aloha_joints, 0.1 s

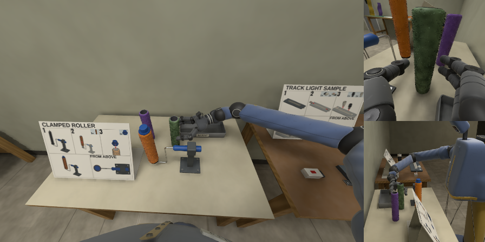R joints 71 42 -87 111 -30 36 145, 583 107 866, -40 88 -26, 91 42 0, 72, tips 0 -48 176, 15 47 178, -15 47 178. Torso joints 567. Camera 137 8 1387, 71 12 -69, 16 -99 0
[1.241, 0.735, -1.526, 1.943, -0.516, 0.634, 2.531, 0.48, 0.000, -0.048, 0.176, 0.015, 0.047, 0.178, -0.015, 0.047, 0.178, 0.567]

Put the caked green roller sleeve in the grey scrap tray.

[1.241, 0.736, -1.526, 1.944, -0.516, 0.634, 2.531, 0.33, 0.000, -0.036, 0.176, 0.015, 0.035, 0.178, -0.015, 0.035, 0.178, 0.567]
